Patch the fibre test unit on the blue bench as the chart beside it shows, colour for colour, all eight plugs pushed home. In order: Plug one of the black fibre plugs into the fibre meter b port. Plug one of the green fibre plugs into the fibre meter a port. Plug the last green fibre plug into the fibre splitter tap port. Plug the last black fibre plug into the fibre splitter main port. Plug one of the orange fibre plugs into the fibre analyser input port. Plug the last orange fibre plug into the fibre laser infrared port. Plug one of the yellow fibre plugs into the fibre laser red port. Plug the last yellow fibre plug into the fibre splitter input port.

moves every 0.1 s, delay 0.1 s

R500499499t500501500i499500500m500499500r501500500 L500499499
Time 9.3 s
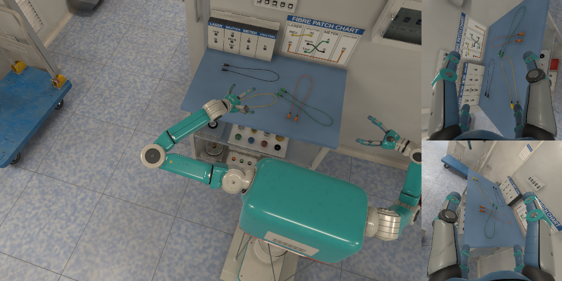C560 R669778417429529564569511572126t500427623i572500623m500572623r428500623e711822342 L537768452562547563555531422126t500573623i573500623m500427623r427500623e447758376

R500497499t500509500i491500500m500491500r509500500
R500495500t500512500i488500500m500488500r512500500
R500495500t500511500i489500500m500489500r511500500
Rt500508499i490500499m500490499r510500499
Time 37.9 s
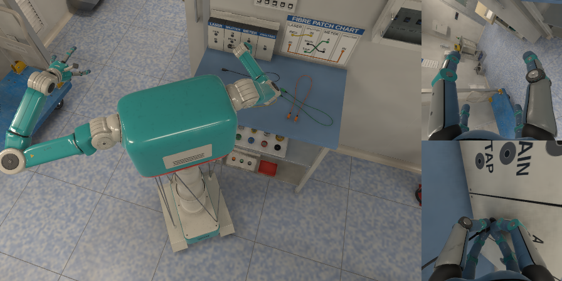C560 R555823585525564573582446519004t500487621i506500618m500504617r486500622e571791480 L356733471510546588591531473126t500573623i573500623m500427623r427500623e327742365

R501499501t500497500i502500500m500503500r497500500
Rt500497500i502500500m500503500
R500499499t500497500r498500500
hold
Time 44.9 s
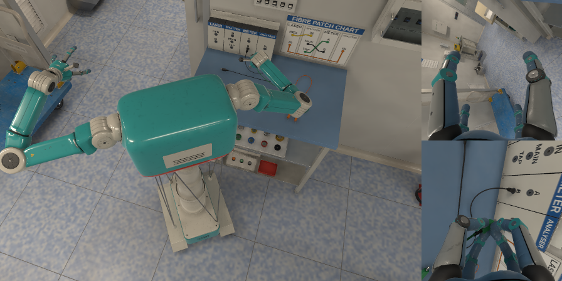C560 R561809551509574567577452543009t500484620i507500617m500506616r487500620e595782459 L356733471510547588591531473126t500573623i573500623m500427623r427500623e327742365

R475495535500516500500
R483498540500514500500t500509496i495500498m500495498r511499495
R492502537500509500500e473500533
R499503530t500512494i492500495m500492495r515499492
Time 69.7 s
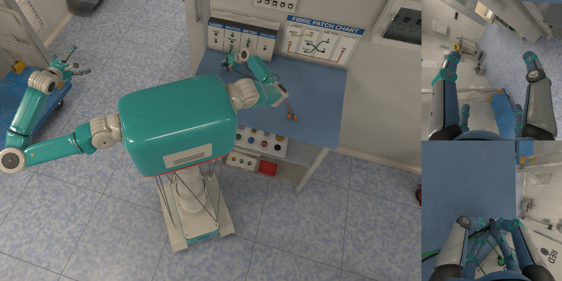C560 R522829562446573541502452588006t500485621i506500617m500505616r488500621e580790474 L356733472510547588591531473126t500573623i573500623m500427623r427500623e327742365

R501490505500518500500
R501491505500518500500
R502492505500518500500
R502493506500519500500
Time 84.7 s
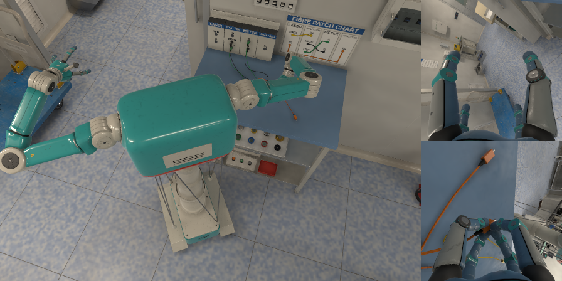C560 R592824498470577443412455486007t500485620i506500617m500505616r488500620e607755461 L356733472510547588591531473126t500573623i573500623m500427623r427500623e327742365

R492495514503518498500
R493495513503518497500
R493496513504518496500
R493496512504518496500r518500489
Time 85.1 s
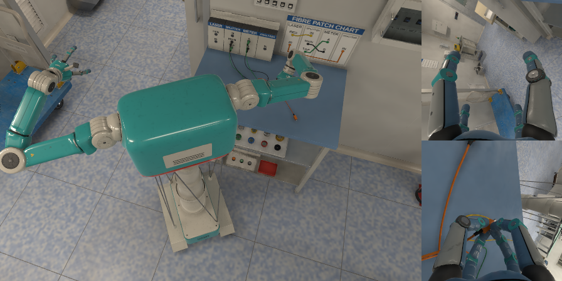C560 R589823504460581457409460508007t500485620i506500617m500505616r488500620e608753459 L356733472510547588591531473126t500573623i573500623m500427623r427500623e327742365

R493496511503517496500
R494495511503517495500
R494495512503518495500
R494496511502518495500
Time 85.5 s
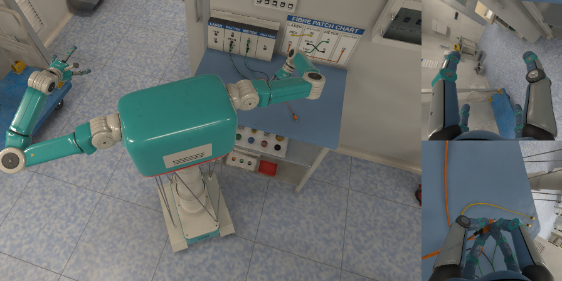C560 R587822509457585469410465528007t500485620i506500617m500505616r488500620e609752457 L356733472510547588591531473126t500573623i573500623m500427623r427500623e327742365

R494496511502518494500t500514492r518499489
R494496511502517494500
R494496510501517495500
R494496510500518495500t500508496i496500498m500498499r510499495
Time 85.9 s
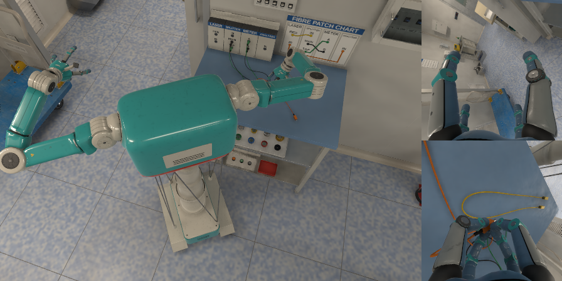C560 R584820515459590484419472552007t500485620i506500617m500505616r488500620e611748455 L356733472510547588591531473126t500573623i573500623m500427623r427500623e327742365

R495496511500518495500i497500498m500499499r509499495
R495496511500518495500i497500498r509499495
R495497511500518496500r510499495
R494497511500518497500
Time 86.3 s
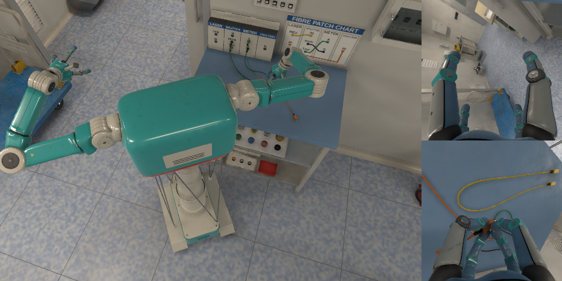C560 R582819519462592493433477570009t500485620i507500617m500507617r487500621e611746455 L356733472510547588591531473126t500573623i573500623m500427623r427500623e327742365

R495496511500518498500
R495496511499518499500
R495496511499519499500
R495496512500519500500r510499495
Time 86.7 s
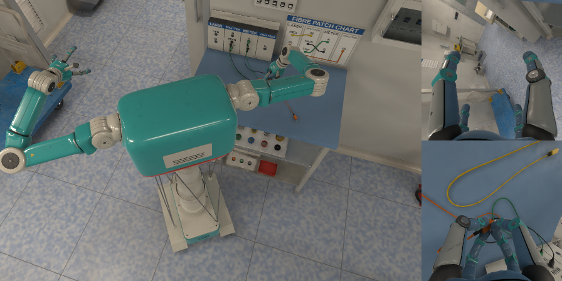C560 R580818525465593504457480588009t500485620i507500617m500507617r487500621e611744456 L356733472510547588591531473126t500573623i573500623m500427623r427500623e327742365

R495497512501518501500r510499495
R495497511501518501500r510499495
R496497511501519502500r510499495
R496496511502519503500r510499495
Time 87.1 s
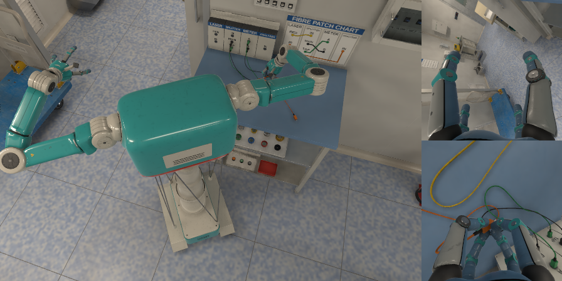C560 R578817531466593515483478596009t500485620i507500617m500507617r487500621e611743456 L356733472510547588591531473126t500573623i573500623m500427623r427500623e327742365

R495497511503518503500r510499495
R496497511504518503500r510499495
R496497511504518503500r510499495
R496497511504517503500r510499495
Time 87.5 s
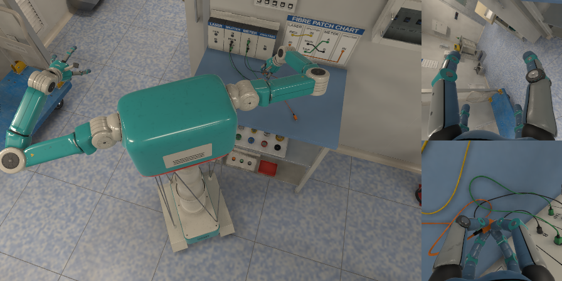C560 R576816536468590529510473596009t500485620i507500617m500507617r487500621e611743455 L356733472510547588591531473126t500573623i573500623m500427623r427500623e327742365

R496497511505517503500r510498495
R497498512506518503500r510498495
R497498512506518502500r510498495
R497498512505518502500r510498495
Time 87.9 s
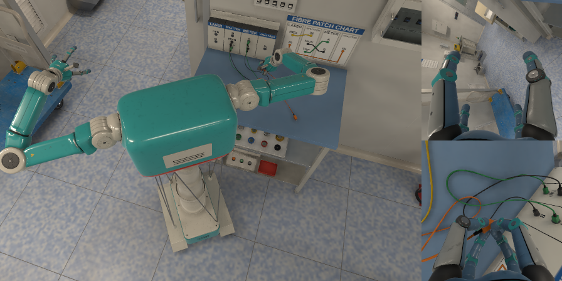C560 R575816542474586544536466587009t500485620i507500617m500507617r487500621e611742455 L356733472510547588591531473126t500573623i573500623m500427623r427500623e327742365

R497498513505518502500r510498495
R497498513506518501500r510498495
R497498514506518501500r510498495
R498498515506518501500r510498495
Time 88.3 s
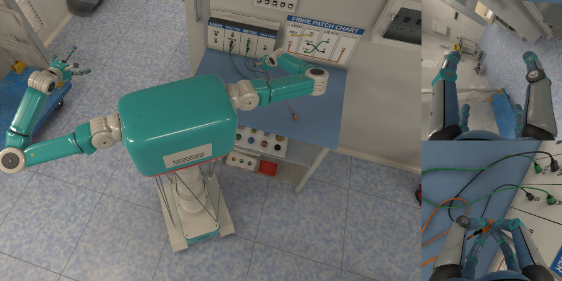C560 R574815548486582556557460572009t500485620i507500617m500507617r487500621e610747456 L356733472510547588591531473126t500573623i573500623m500427623r427500623e327742365

R499498516506518500500r509498495
R499499516505518499500r509498495
R500500517504518499500r509498495
R500500518503519499500r510498495
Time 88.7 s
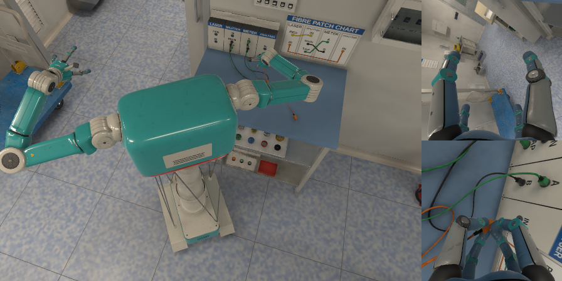C560 R574816555503577563573455551009t500485620i507500617m500507617r487500621e607760459 L356733472510547588591531473126t500573623i573500623m500427623r427500623e327742365

R501500519503518500500r510498495
R501500519502517500500r510498495
R502501517501514499500r509498495
R502501515501511499500r509498495
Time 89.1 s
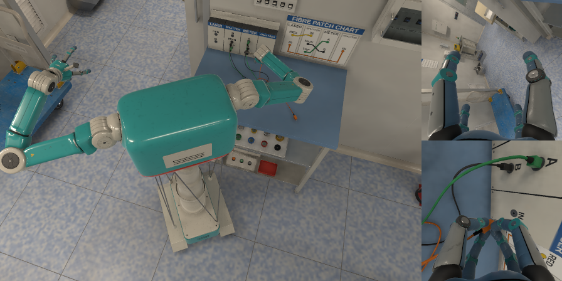C560 R575816563518576563583454532009t500485620i507500617m500507617r487500621e601768464 L356733472510547588591531473126t500573623i573500623m500427623r427500623e327742365

R503501514500507500500r509498495
R503501513r509498496
R502500508r509498496
Rr509498496
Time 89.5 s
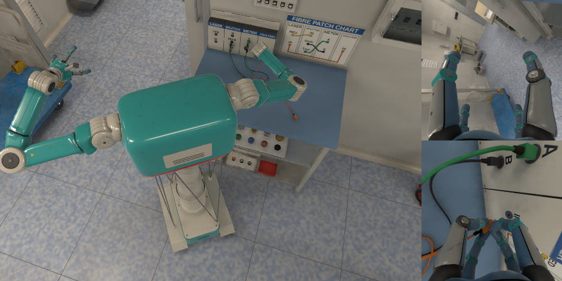C560 R577817569523576561585453525009t500485620i507500617m500507617r486500621e596772471 L356733472510547588591531473126t500573623i573500623m500427623r427500623e327742365

Rr510498495
Rr510498495
Rr510498495
Rr510498495
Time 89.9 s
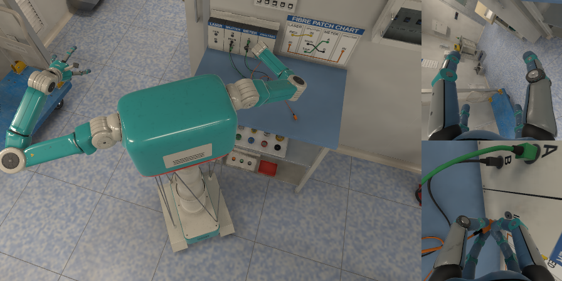C560 R577817569523576561585453525008t500485620i507500617m500507617r486500621e596772471 L356733472510547588591531473126t500573623i573500623m500427623r427500623e327742365

Rr510498495
Rr510498495
Rr510498495
R501498502501500500500r510498495
R503497508503501499500r510498495
R504496513504502499500r510498495
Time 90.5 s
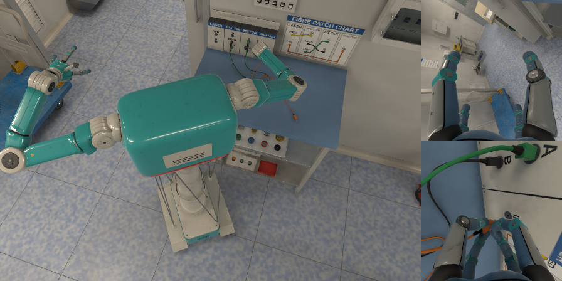C560 R577817569524575562585453524008t500485620i507500617m500507617r486500621e596772471 L356733472510547588591531473126t500573623i573500623m500427623r427500623e327742365

R503497514r510498495e495499508
R503498512r510498495
R503498509r510498495
R502499507r510498495
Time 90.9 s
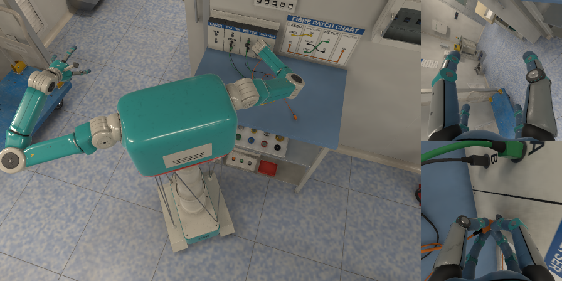C560 R579816575525573564585451522008t500485620i507500617m500507617r486500621e594772475 L356733472510547588591531473126t500573623i573500623m500427623r427500623e327742365

R502499505r510499495
R501498504r510499495
R501498503t500510494i494500496m500495497r513499493
Rt500512493i490500494m500491495r517499491
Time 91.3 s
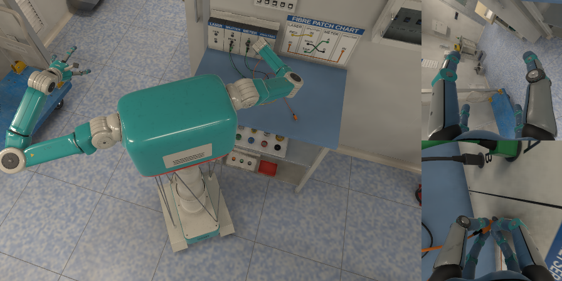C560 R579816577525573563585452522008t500485620i507500617m500507617r486500621e593772476 L356733471510547588591531473126t500573623i573500623m500427623r427500623e327742365

Rt500515491i487500491m500488492r520499488
Rt500517489i484500489m500485490r523499485
R501499502501500500500t500520487i481500485m500482486r528499480
R502500506502500499500t500519486i480500484r528499479
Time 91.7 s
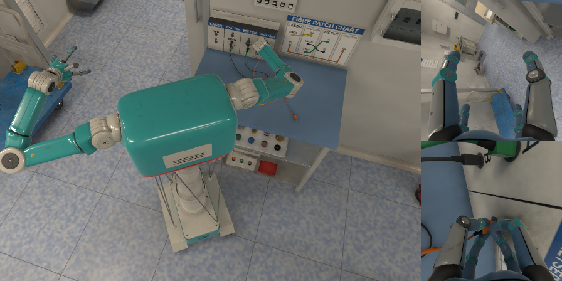C560 R580816577525573563585452522005t500487620i506500617m500505616r486500621e593772476 L356733471510547588591531473126t500573623i573500623m500427623r427500623e327742365

R502500508504500499500r528499479
R503501509506500499500i481500485r529499479
R503501510506500499500
R503502510506500498500
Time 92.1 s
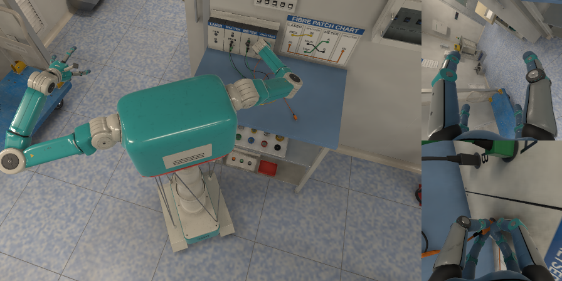C560 R580816578526569567584449519004t500487619i506500616m500504616r486500621e592774475 L356733471510546588591531473126t500573623i573500623m500427623r427500623e327742365

R503501508505500498500t500517489r530500477
R502500505
R501499502
R500498498
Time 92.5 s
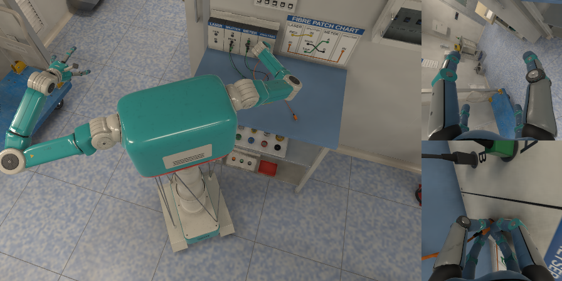C560 R580816579528565571583447517004t500487619i506500616m500504616r486500621e592775474 L356733471510546588591531473126t500573623i573500623m500427623r427500623e327742365

R499498496501500500500
R499498496i482500486r528500478
Rt500516490i483500487m500485488r527500480
Rt500518488i481500485m500483486r529500477
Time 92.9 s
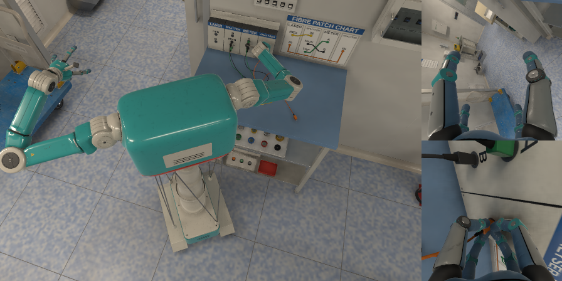C560 R580816578528564571583446516004t500487619i506500616m500504616r487500621e593775473 L356733472510547588591531473126t500573623i573500623m500427623r427500623e327742365

hold
R499498498
R500499503
R501499506t500512493i487500491m500488492r520500487
Rt500503498i497500498m500497498r505500497
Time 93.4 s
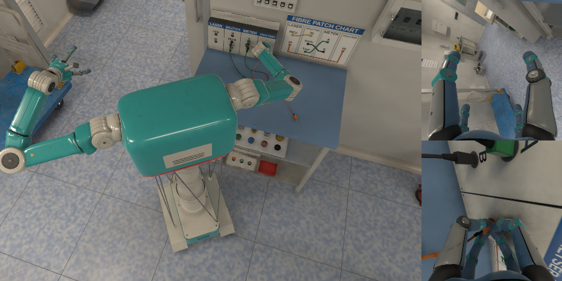C560 R580816578528565571583446517004t500487619i506500616m500504616r486500621e592775474 L356733471510546588591531473126t500573623i573500623m500427623r427500623e327742365

R501499504t500499500i501500500m500501500r499500500
R501499503t500498500i502500500m500502500r498500500
R501498502
Rt500499500
hold
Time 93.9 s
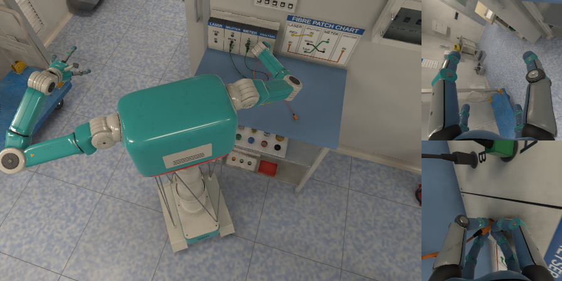C560 R580816579527565571583446517011t500484619i506500616m500508616r483500621e592775474 L356733471510547588591531473126t500573623i573500623m500427623r427500623e327742365

R500498501r501500500
Ri502500501
Ri503500501
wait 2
Rr502500499e492514497
R501498502e484527494
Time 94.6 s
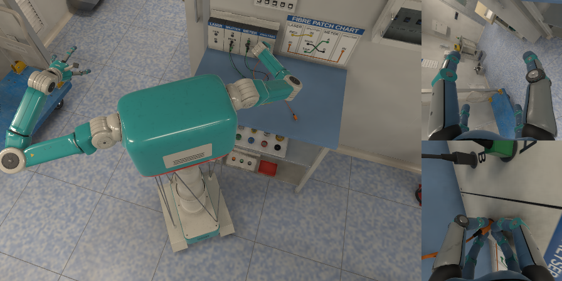C560 R580816579528565571583446517011t500484620i507500616m500508617r483500621e591777473 L356733471510547588591531473126t500573623i573500623m500427623r427500623e327742365

Ri504500502e479531493
R502498502e476530494
R502497502e472529496
R503497502e470527497
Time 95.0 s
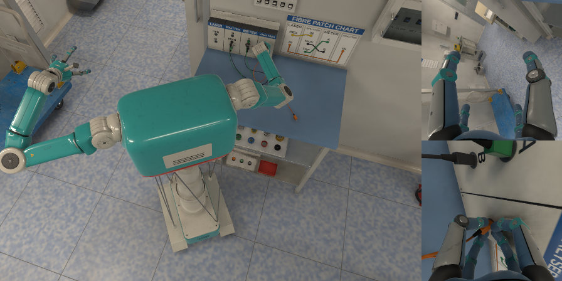C560 R580816579527565571583447518011t500484620i507500616m500508617r484500621e581790471 L356733471510547588591531473126t500573623i573500623m500427623r427500623e327742365

R503497502501501500500i505500503e468524499
R504497502r503500499e465522501
R504497502500502499500e463519503
R504497501e463515505
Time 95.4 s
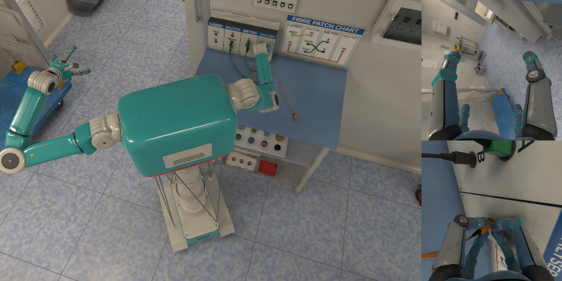C560 R579816579527565571583447517012t500483620i507500616m500508617r484500621e567800471 L356733471510547588591531473126t500573623i573500623m500427623r427500623e327742365

R504498501t500502499i505500503e473509504
Re487503503
Rt500503499i505500503
Ri505500503r501500500
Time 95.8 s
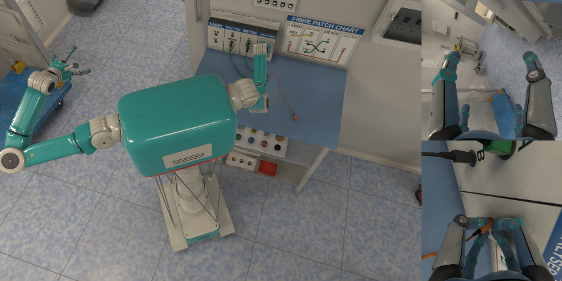C560 R579816579527565571583447517012t500483620i508500617m500508617r485500621e560803471 L356733471510547588591531473126t500573623i573500623m500427623r427500623e327742365

Rt500504498
R504497501t500501498i508500503m500502500r498500500
R502492494500502500500i509500503r497500500
R499485485500504500500
R495483476500509501500t500497500i514500504m500509503r493500501
R493484469500514501500t500493503i510500503m500512505r493500502
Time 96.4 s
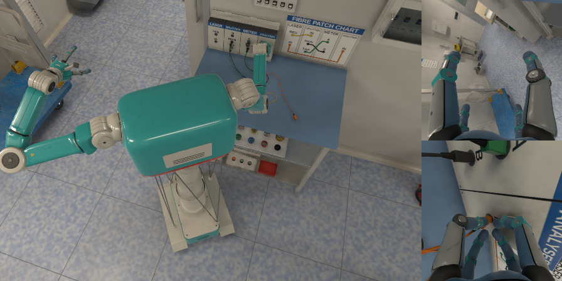C560 R579813575530565570583447514013t500483618i515500619m500510617r482500621e558804469 L356733472510547588591531473126t500573623i573500623m500427623r427500623e327742365

R493488468500517501500t500492504i508500503m500513505r493500502
R496492469500519501500i504500502m500510504
R499495470500519501500t500497502i503500501
R501495471501518501500t500498501m500504501
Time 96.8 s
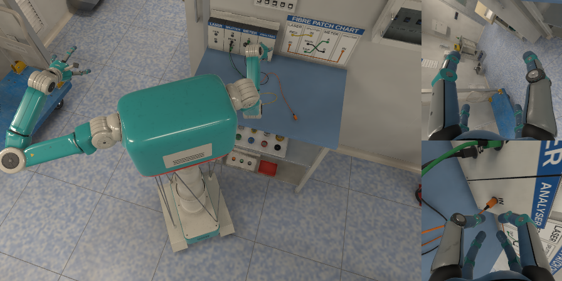C560 R576808561546565561585448492034t500476622i524500623m500523622r475500623e550809465 L356733472510547588591531473126t500573623i573500623m500427623r427500623e327742365

R503496472501518501500e487505492
R504497473501519501500r499500500e489504493
R504497475502519500500
R504497476502519500500
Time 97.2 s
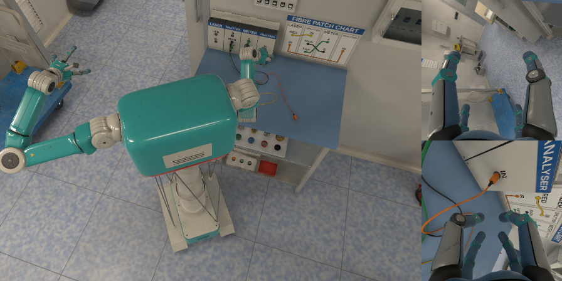C560 R577807550558565549581449471038t500474623i526500623m500526623r475500623e546810462 L356733472510547588591531473126t500573623i573500623m500427623r427500623e327742365

R504497477502518500500
R505497477502518500500
R506498477502518501500
R506498478502519501500
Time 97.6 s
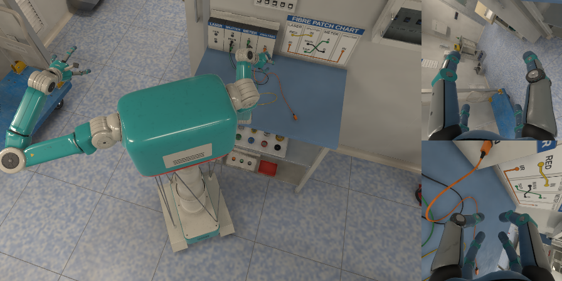C560 R579806539571563532568451446038t500474623i526500623m500526623r474500623e539811461 L356733472510547588591531473126t500573623i573500623m500427623r427500623e327742365

R505498478501519500500
R506499478500518500500e481499503
R507499479500518500500e476498504
R506499479500519500500e476497506
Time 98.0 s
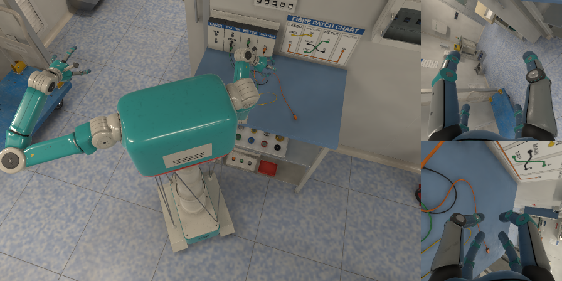C560 R582806529576563512551452429038t500474623i526500623m500526623r474500623e531811462 L356733472510547588591531473126t500573623i573500623m500427623r427500623e327742365

R507500479500519501500e478495507
R508501479500518501500e480495508
R508501479500518501500e483494509
R508501479499518502500e485493511
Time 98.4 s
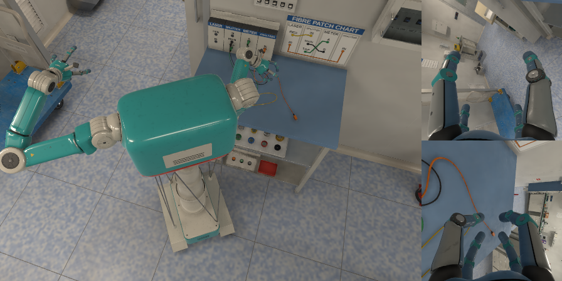C560 R585806519576564491530453417038t500474623i526500623m500526623r474500623e523809466 L356733472510547588591531473126t500573623i573500623m500427623r427500623e327742365

R509502480499518503500e487491513
R510503480499518503500e490491513
R511503480500519503500e492491514
R511504480500518503500e494491515
